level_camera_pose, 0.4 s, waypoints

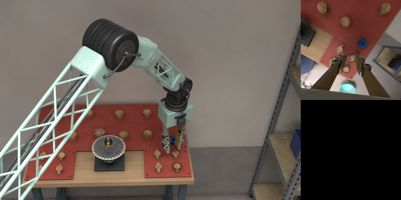R 131 1277 1182, 0 100 1, 89 -1 45, 40. Base. Camera 1343, 2 65 76, 100 -3 0
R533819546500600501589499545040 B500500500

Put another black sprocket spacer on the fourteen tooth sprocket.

R500796540500600500589500545030
